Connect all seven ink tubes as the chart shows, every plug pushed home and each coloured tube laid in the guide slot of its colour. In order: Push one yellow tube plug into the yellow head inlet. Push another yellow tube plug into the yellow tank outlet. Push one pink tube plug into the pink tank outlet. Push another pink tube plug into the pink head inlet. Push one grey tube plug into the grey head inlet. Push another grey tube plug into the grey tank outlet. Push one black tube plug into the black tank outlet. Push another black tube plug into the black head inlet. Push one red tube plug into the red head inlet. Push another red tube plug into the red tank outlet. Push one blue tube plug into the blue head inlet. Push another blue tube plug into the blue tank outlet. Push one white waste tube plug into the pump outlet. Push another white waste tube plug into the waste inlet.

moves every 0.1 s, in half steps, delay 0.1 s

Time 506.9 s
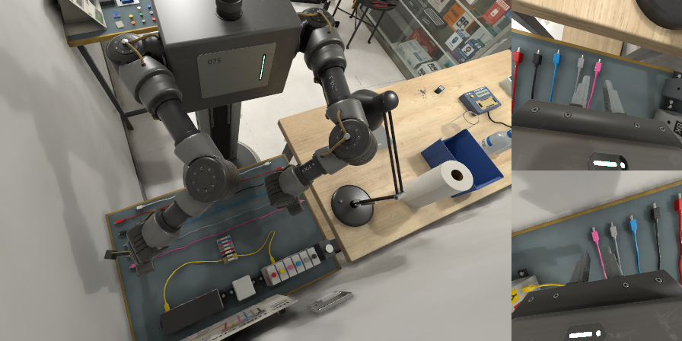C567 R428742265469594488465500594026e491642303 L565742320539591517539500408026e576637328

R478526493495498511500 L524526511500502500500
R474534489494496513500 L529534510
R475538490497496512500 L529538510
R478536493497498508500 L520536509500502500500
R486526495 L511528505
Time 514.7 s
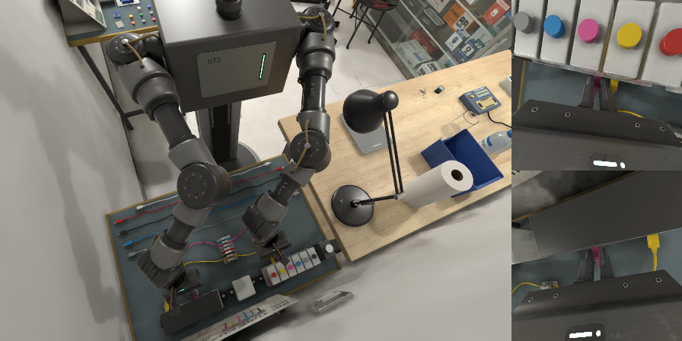C567 R474744239527590467408514462011e486646301 L548744269539588471411527463011e554653329

hold
hold
R501500498500500500510 L504498498498500499510
R501500498500500500508 L504498498498500499508
hold
hold
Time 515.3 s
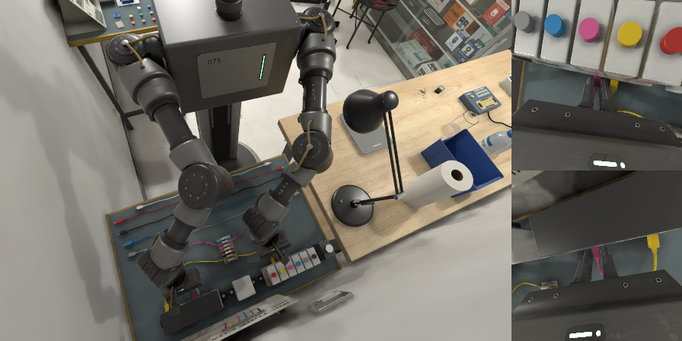C567 R474744238528590466408514462021e487646301 L548744269539587470411527463019e556653328

hold
hold
L497498501
R498492503 L496492502
R495484507 L494484505500498500500
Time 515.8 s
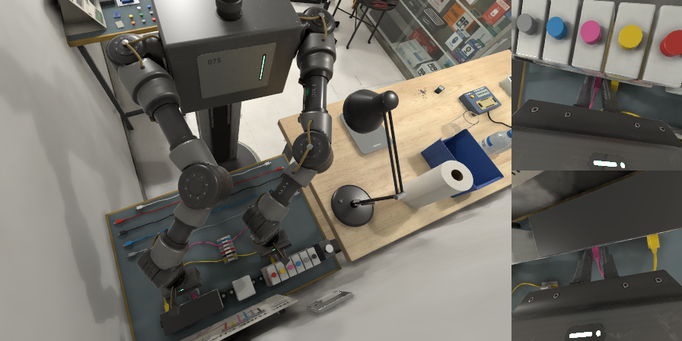C567 R474744239528590466408514462019e487646301 L548744269539587470411527463019e556653329

R484470516502508501500 L493474522501490503500
R470464530503518502507 L491466538499482504507
R451464547508534506500 L498464564495468507500e522464493
R439470560512546508500 L503470584494454508500e525456495
R431478565512554508500 L511478597494444508500e518450495
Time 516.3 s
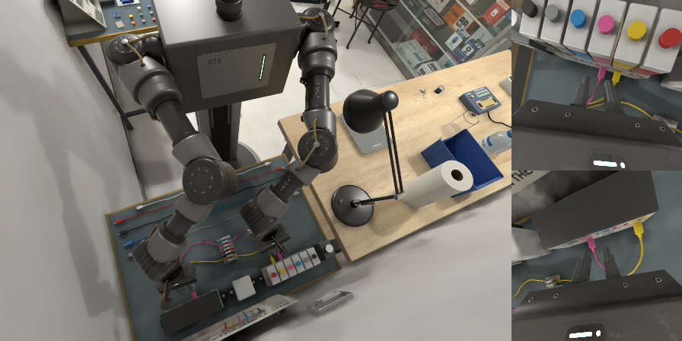C567 R467737245520592465404513477026e492639304 L546737278540588474417524450026e560645327

R429488561509558508500e520466514 L515488595494440508500e516454499
R429500553507562507500e510466507 L519500588494438508500e511458498
R434508547505564506500e505474503 L522508581493436507500e508466498
R436512541504564505500e503488502 L526514576494436505500e508472498
R437514539503562507500e503498502 L527516574492436504500e516486499
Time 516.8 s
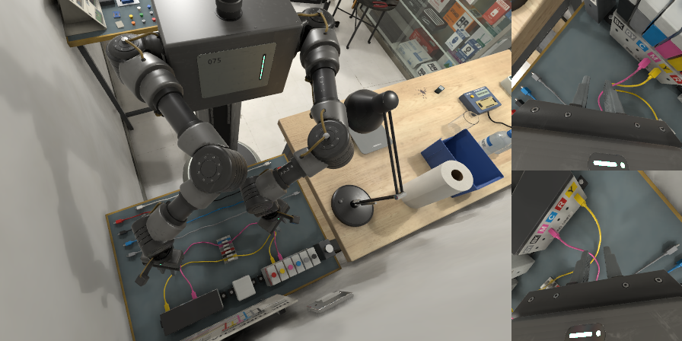C567 R452736257500594466403508522026e494633306 L550736297543589488446515417026e562638327

R437514539503562507500 L528516572492436504500e522488500
R437514539504562505500 L526514571491438503500e529496500
R437514539504564505500 L528514572492438502500e529496503
R438514537504562505500 L525516573492438502500e533502501
R441514537502558504500 L524516567491440499500e532506503
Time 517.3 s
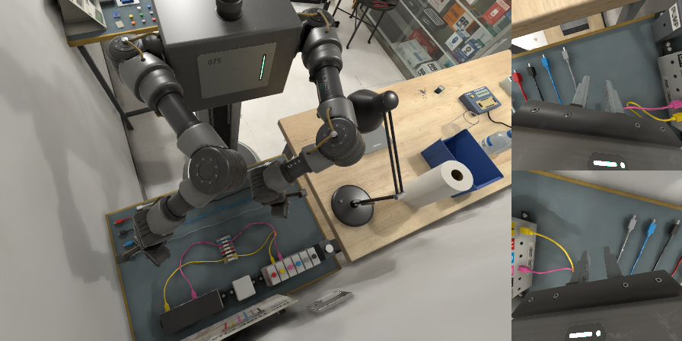C567 R437739267480595474427504568026e494633305 L556739315542590503494506400026e568635327

R443512534503554502500 L523514562491444499500e529500503
R456512528503544502500 L518510548494456498500e523500501
R469504517503530502500 L512504532496470499500
R485506511502516501500 L506504519
L503502509500494500500
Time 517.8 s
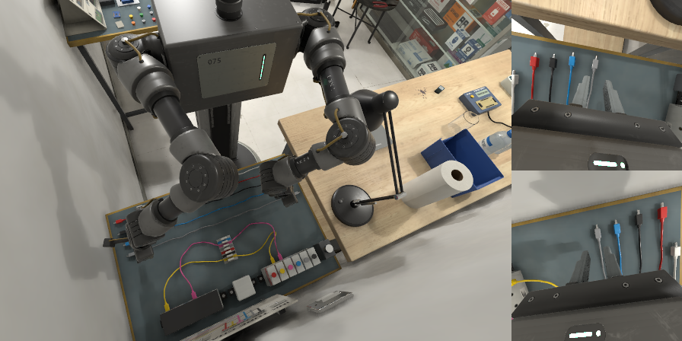C567 R425742274470595487460500592026e489635302 L561742328539591514535500406026e574635328

hold
hold
hold
R494506498499500502500 L506506502
R487514494498500506500 L514514505500502500500
R478526490495502511500 L523526509
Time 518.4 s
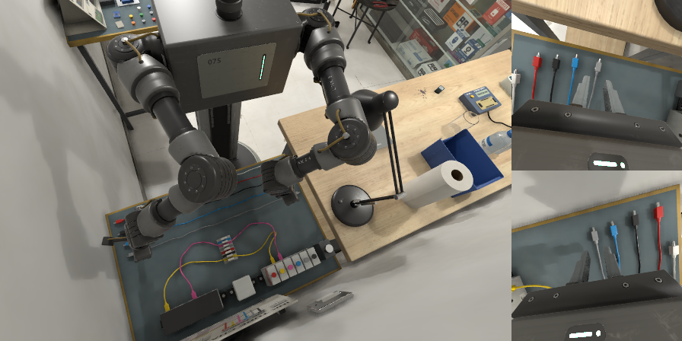C567 R423743274469594487462500593026e488637301 L562743329539591515537500407026e576637328

R475534487495502514500 L529536510
R475538490495502511500 L526538511
R478536493497500508500 L522536507
R485528497 L513526506
R492516497499500502500 L508516503
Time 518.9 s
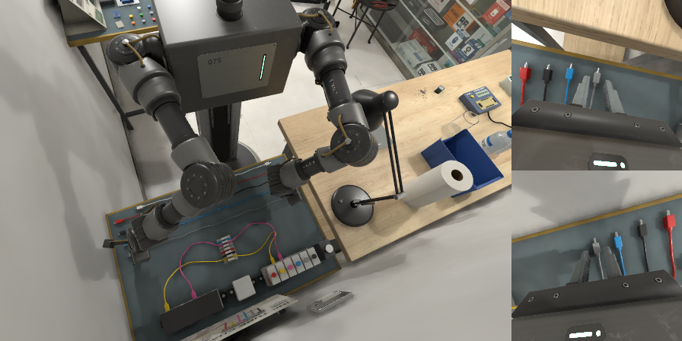C567 R418751272461591485463500593026e487647301 L568751331539591515537500407026e580643329

R498508499 L502508501
hold
hold
hold
R500500500500500500474 L499500502500500500474
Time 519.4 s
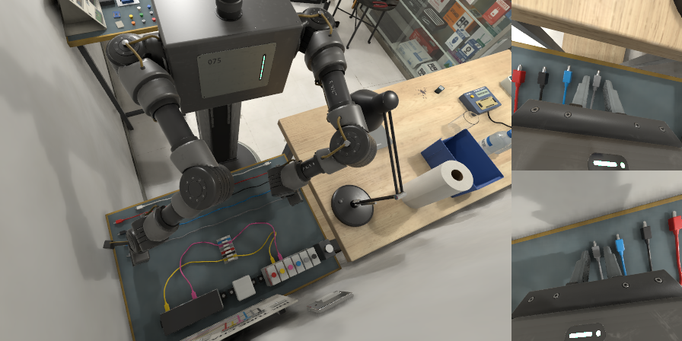C567 R417753272461591485464500593026e487648301 L568753332539591515537500407026e580644330

hold
hold
hold
hold
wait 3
R500490500 L500490500
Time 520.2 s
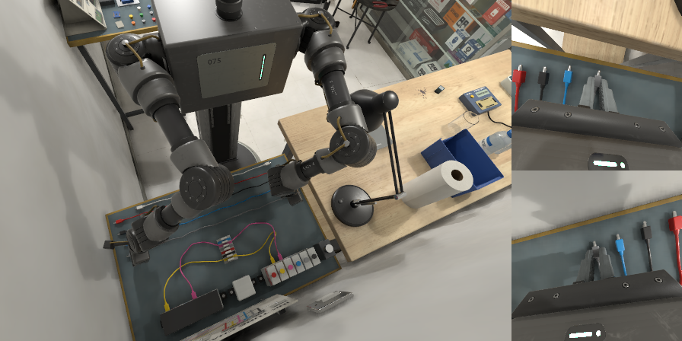C567 R417753272461591485464500593011e487648301 L568753332539591515537500407011e580644330

R500476500 L502478501
R498458499 L503458499
R499446497 L502446497e506450499
R504446481 L507444483
R510454464500498500500 L510454468
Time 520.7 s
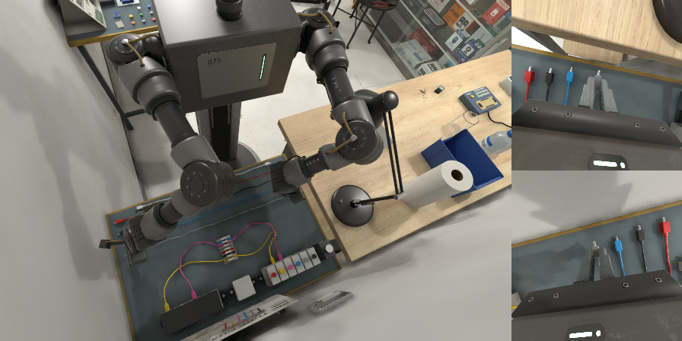C567 R417743271461591485464500593011e488640302 L569743331539591515536499407011e581636329

R517470439 L518470445503498499500
R523482421 L523482428
R526490413 L524490419
R524492415500498500500 L523492424498500499500
R518494435 L519494440
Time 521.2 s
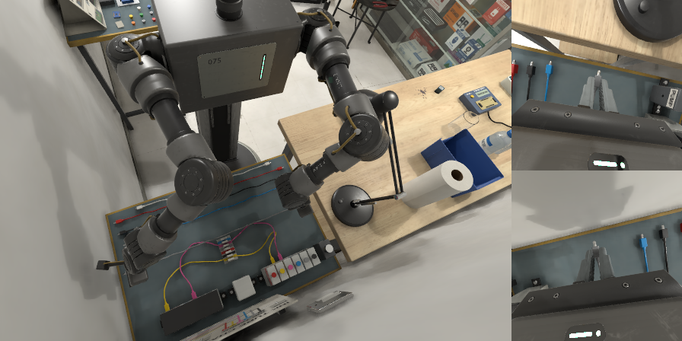C567 R423739253461591485462500593011e485637299 L574739314539591517538501407011e580632329

R513496456 L513496460
R507498478 L506498480
hold
hold
L500500500500498500500
hold
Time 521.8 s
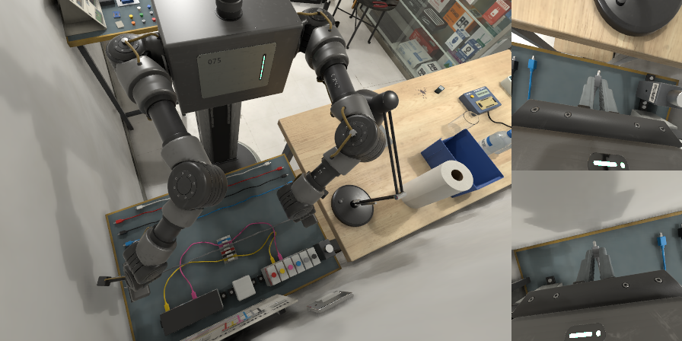C567 R425738247461591484462500592011e483637298 L575738309539591516537500407011e579633329

hold
hold
hold
R500506500 L502506501
R500514500 L500514500
R500528500 L500528500
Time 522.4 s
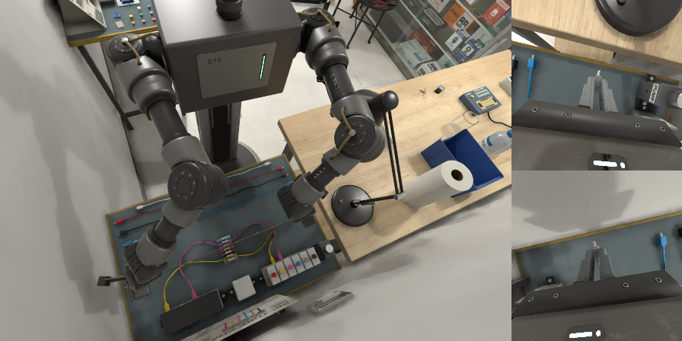C567 R425739247461591484462500592011e483638298 L576739309539591516538500408011e579634329

R498538499 L499538502e486526495
R500544500 L499544502500502500500
R502542501499498502500 L498542499
R505532503499494502500 L496532499500506500500
R511518505499490502500 L491518496500510500500e493522500
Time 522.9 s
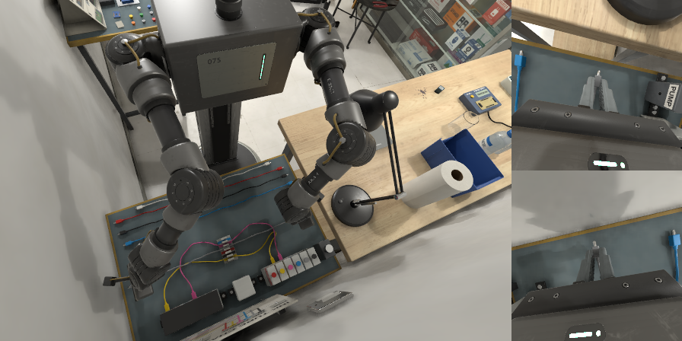C567 R425748247461591484461500592011e481644298 L575748309539591516537500407011e576639328

R520498506498482499500e518494510 L483498493500518500500e496506499
R524482507497474498500 L479484488502526501500e494494498
R531468504495462497500 L476468481504538501500e485474497
R535462502493454495500 L474462475509546501500e473466494
R544460499493448493500 L474460470512552501500e468460493
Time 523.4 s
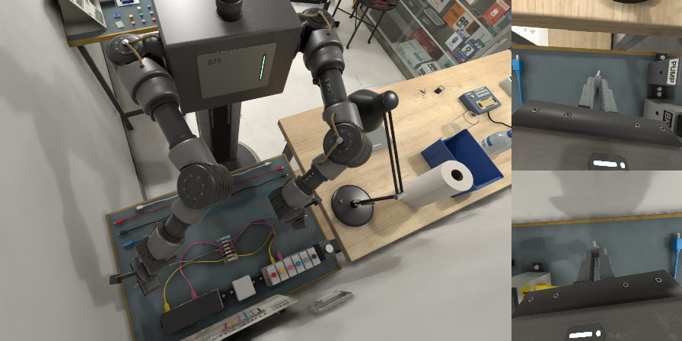C567 R431744248468590471439503579011e488642302 L570744305542590508513503401011e573638328

R552466499494444491500 L477464467512556501500e478470497
R564476498494442491500 L479474464510558500500
R577484502492440490500 L480484462511558498500e482492498
R587494504495442489500 L481496460509558497500e485504497
R589496505495442489500 L481496460511558495500e492516497
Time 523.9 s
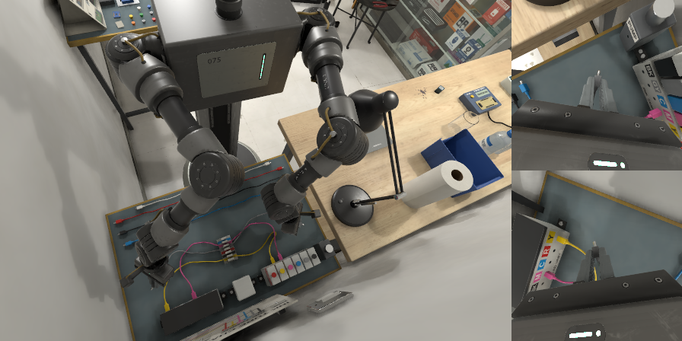C567 R447739248492590457410513542011e494639306 L565739297544590497466513407011e567634327

R591498502498442489500 L482496459509560494500e495514497
R591500504498440489500 L481500460509560494500e496514499
R591498504499440487500 L482498459506558495500e498506499
R590500506501442488500e488502492 L481498460507558493500e503510499
R589502505502442489500e481500485 L483500462506558492500e504512501
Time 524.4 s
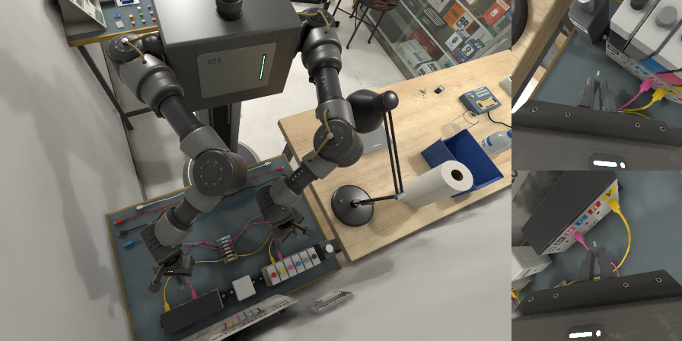C567 R467739249519589458402520499011e495638306 L561739288543589483430521432011e566637327

R584502502502446489500e478502483 L486502464506554492500e511514502
R569508501502456489500 L492510470502542494500e513518502
R553516500503470492500 L497516476501530496500e519526504
R534524499502484497500 L503522485499516497500e517530504
R521526497 L510526492e514528505
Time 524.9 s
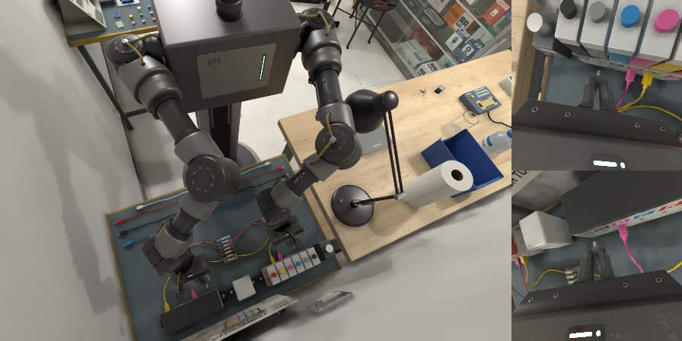C567 R485741249539587470411527464011e491641303 L559741280540587471411528463011e569642328

R511522495500498500500 L509522494500502500500e503522502
R505512493 L507514493e503512502
R503506492 L503506492
R503502488 L504500491
R506500485 L506498487
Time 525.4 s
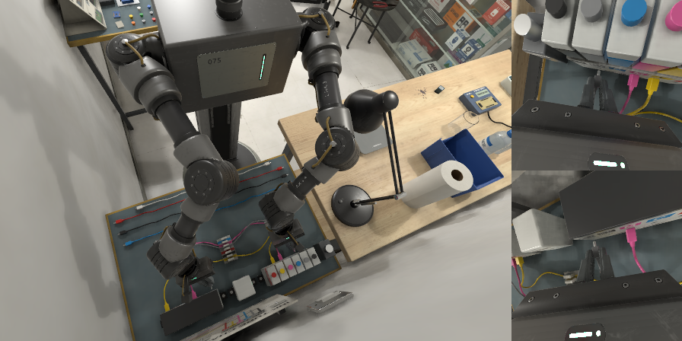C567 R486745248539587471411527463011e490643303 L560744278539587470411528463011e570646328

R508498481 L510498482e506510502
R508498481 L509500480e502514501
R511500474 L510498475e502514501
R512502472 L510498471
R512502472 L511500469
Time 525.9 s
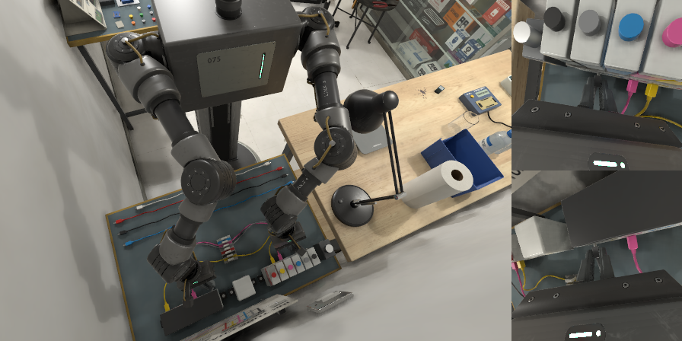C567 R487744245539588472411527463011e489644302 L561744276539588472411528464011e570648328

R510502475 L509500472
hold
R507502483 L506500480
R505502489 L503500488
R503502495 L502500494
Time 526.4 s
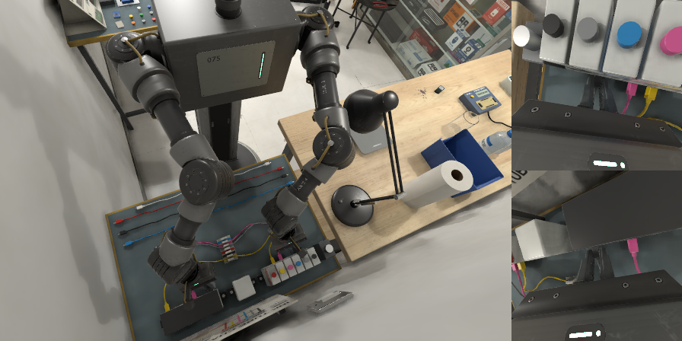C567 R488744244539588472411527463011e488644302 L562744275539588472411528464011e569649328

R500502500 L501500498
L500500500
hold
hold
R500500500
hold
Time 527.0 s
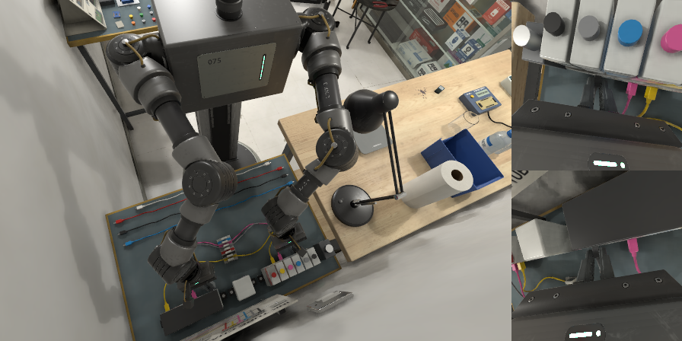C567 R488744244539587471411527463011e489644302 L562744275539587470411528463011e571648328

hold
hold
R500500500500500500510 L500498500500500500510
R500500500500500500508 L500498500500500500508
hold
hold
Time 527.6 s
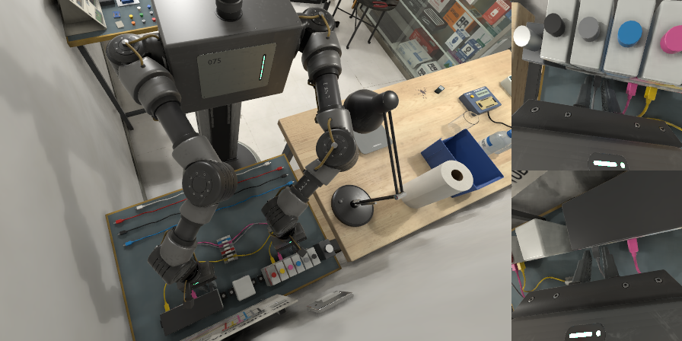C567 R488744244539587471411527463019e489644302 L562744275539587470411528463019e571648328

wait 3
R499496502 L497496501
R495490504 L495490504
R486478510502504501500 L489478512500496500500
R473468518502512504500 L487468523499490502500
R452464530503524507500 L485464543497476505500
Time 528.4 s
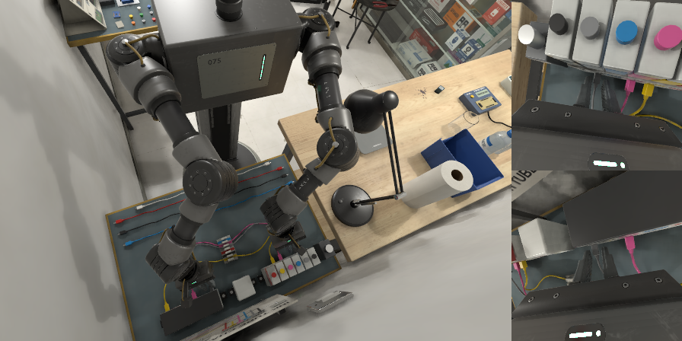C567 R485741246537588470410527466019e490641303 L560741277540587471412527461019e571646328

R435466542506536509507 L488466564495464507507e504468498
R419474554509546511500e520454516 L487474579494452508500e497460498
R413480557511552512500e512446511 L487480586494448508500e489458495
R408492560508556513500e505452506 L487492590494444508500e485466494
R409500559504558512500e505466506 L488500591495444507500e485472497
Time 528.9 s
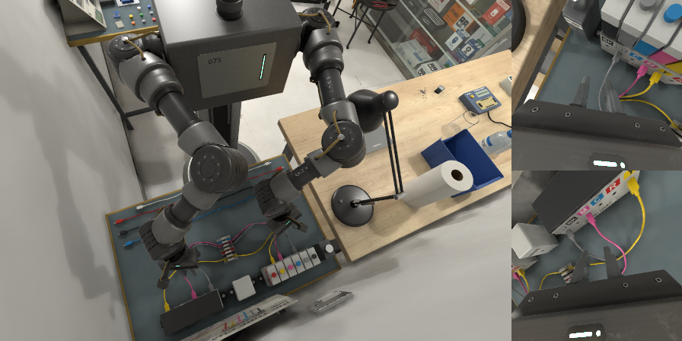C567 R466735258517592465402520503026e494630306 L557735295542589482431519430026e570637328

R410508560502560511500e504478505 L490508593494442505500e479476498
R410510560499560512500e502490504 L490512593494442505500e477480494
R409512559499560512500e503500502 L490514593494444505500e480486501
R409514559499560512500e505510503 L488514591493444503500e491500496
R409514559501560513500e504520501 L488514591493444503500e492504502
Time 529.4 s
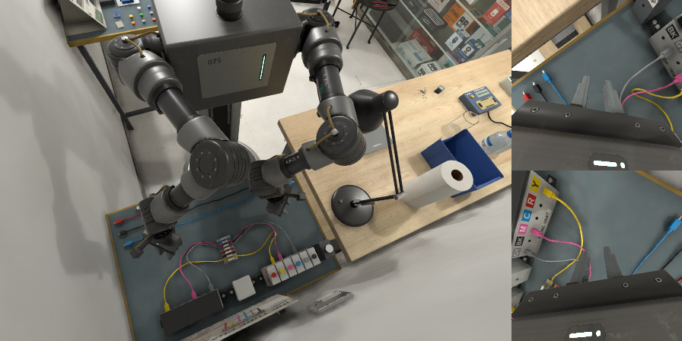C567 R447737271494593463412513545026e495627307 L554737315543590495465511407026e567633327

R410514560502558511500 L488514591493444503500e496506499
R409514559504558512500 L491514591492444502500e501512498
R412514558504558512500 L489514590493444500500e504522501
R413512557505558511500 L488514589493446500500e498518499
R418512553504554508500 L488512581494448498500e491510499
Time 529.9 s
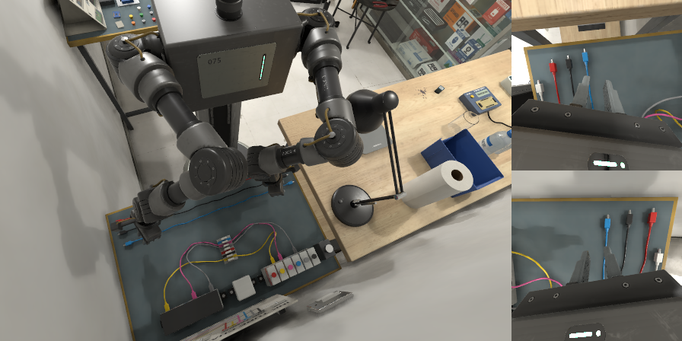C567 R424741286468591476447504585026e493634305 L552741338541591509514503401026e566637327

R432508543504544508500 L491510566494458498500e491508499
R451508532504530505500 L493508549497470498500e497512501
R474502516502516504500 L496504527498484499500e504512501
L500502510e504508501
Le504502501
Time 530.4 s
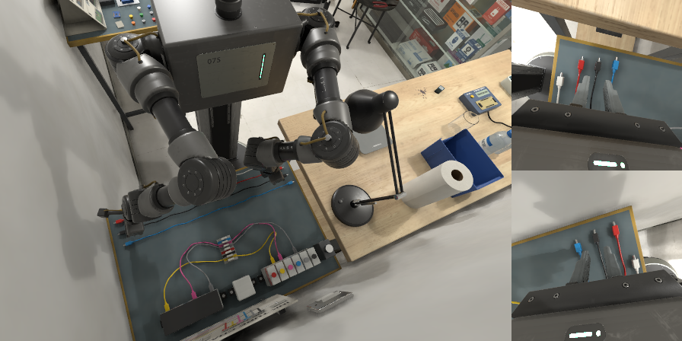C567 R413743293460591486468500595026e488637301 L550743349540590515536500407026e565639327

R501496498500500500500
hold
hold
hold
R496508499 L508508503
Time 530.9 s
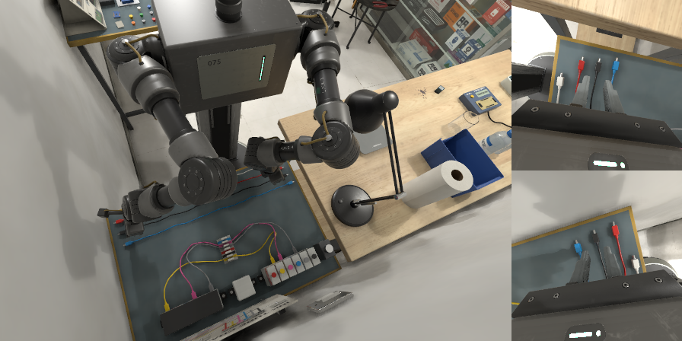C567 R413742293460591486468500595026e488637301 L550742349540590515536500407026e566639327

R488516497 L515516506
R476528493500498500500 L523526509
R471534490500496500500 L526534511
R471538492 L526538511
R478536493 L522536507
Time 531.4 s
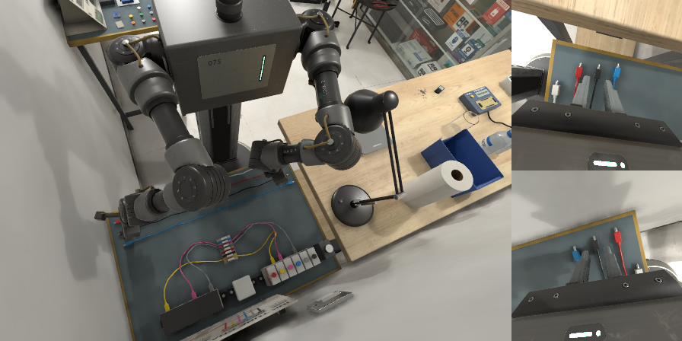C567 R408749291460591486466500594026e483644298 L555749350540590515536500407026e569644328

R488526497 L514528507
R494518498 L508518503
R498508499 L503508502
hold
hold
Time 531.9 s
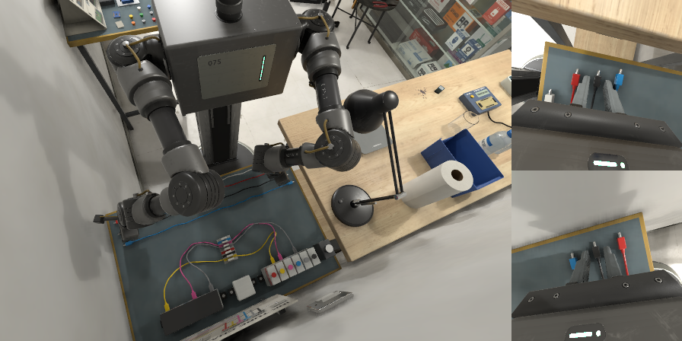C567 R406753291460591486466500594026e481648298 L557753351540590515536500407026e571648328

R499500502500500500474 L500500500499500502474
hold
hold
hold
hold
hold
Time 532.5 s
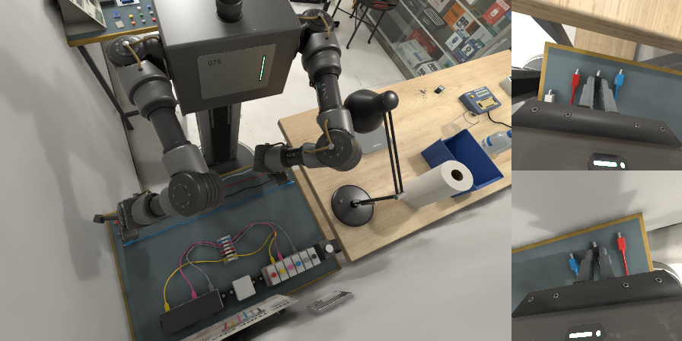C567 R406753291460591486466500594011e481648298 L557753351539591515536500407011e571648328

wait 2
R500490500 L500490500
R500478500500498500500 L500478500
R501458498 L502458501
R502446494500498500500 L504446498
R507446483500498500500e499442497 L510446485
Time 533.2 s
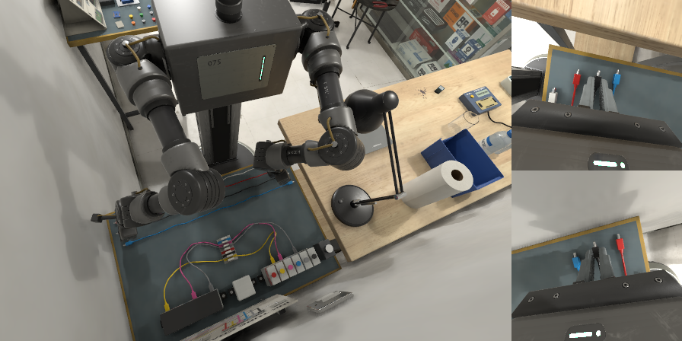C567 R406746290460591485465500594011e482642298 L557746351539591515536500407011e573642328

R512456465e501450498 L517456468501498498500
R523472441500498500500 L526472445
R532484422 L531486427e525464503
R538492412500498500500 L536494416
R538494410 L538496412
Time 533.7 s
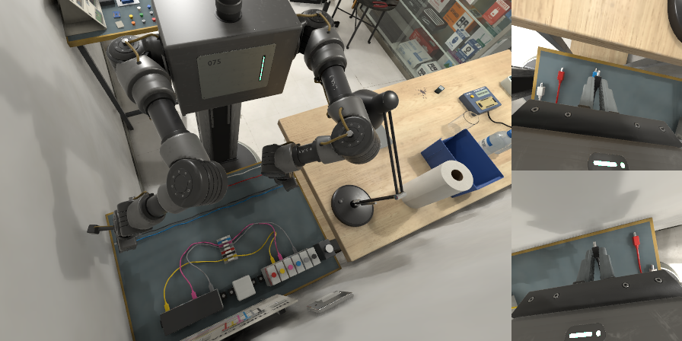C567 R411740279460591485464500593011e483634298 L562740340539591516537500407011e577634329

R537498411500498500500 L538496412
R538498412 L537496414
R539496411 L537496414500498500500
R538496410498498499500 L537496414
R536496413 L538496417e485498497
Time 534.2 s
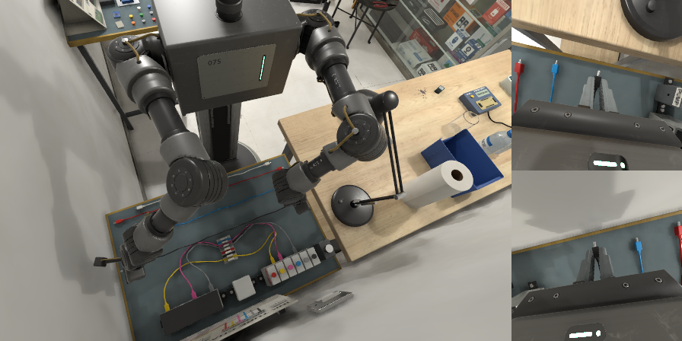C567 R421739255461591485463500593011e482633298 L572739316539591517538501408011e580632329

R533498421e477504487 L533496423
R526496438500498500500 L525496439
R518496456 L517496461
R509500480 L511500481
L505500493
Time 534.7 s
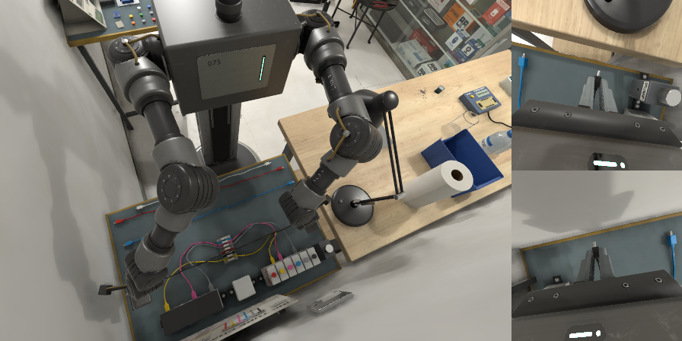C567 R427738241461591484462499592011e478635295 L578738303539591517538501407011e576633328

hold
R500498500
hold
hold
hold
R500506500 L502506501
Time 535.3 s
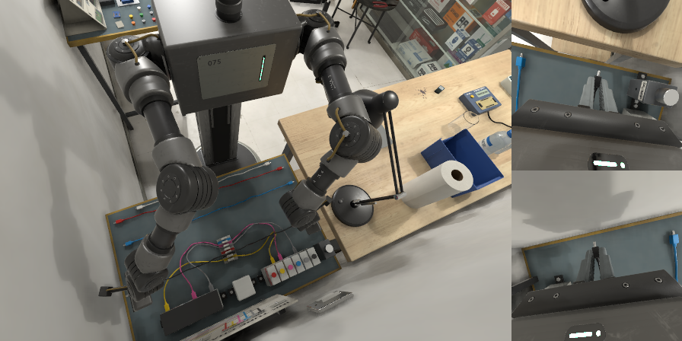C567 R427738241461591484462500592011e478635295 L578738303539591516538501407011e576633328

R500514500 L500514500
R499528502e500532500 L500528500e504530498
R499538502e503544502 L500538500498500499500e505542503
R502546501e503552502 L500544500e502548504
R503542499499498502500 L498542499e493538503
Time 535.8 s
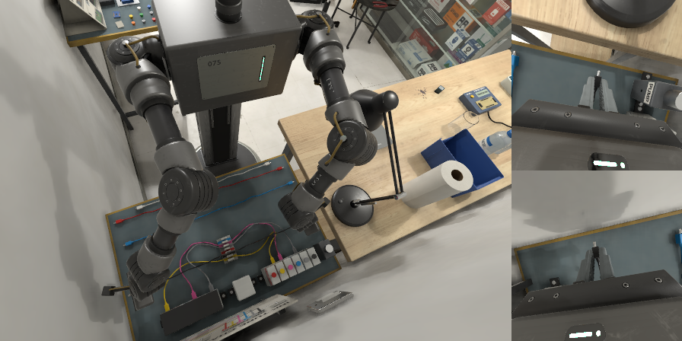C567 R427745241461591484462499592011e478642296 L578745303539591516538500407011e576640328

R505532503497494501500 L494532498500506500500
R511516505498490499500 L488516497500510500500
R519496508498482499500 L481498492502518501500
R525482505498474499500 L479482488503526502500
R532468503498462499500 L478468480508538503500e489480498
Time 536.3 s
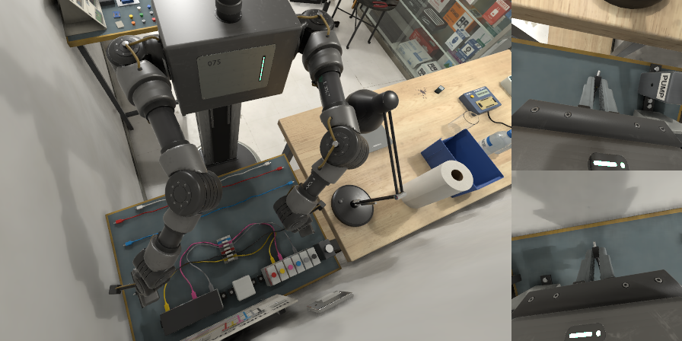C567 R430748242463591479451501587011e482645298 L575748302540591513527501404011e573642328

R536462500497454498500 L475462476511546502500e485476497
R540462501497448498500 L478462473514552500500
R547464498496444495500e529472518 L479464471516556499500
R557476502496442495500e526474515 L480474472516558499500e476482496
R563486507496442495500 L484486474514558497500e485494497
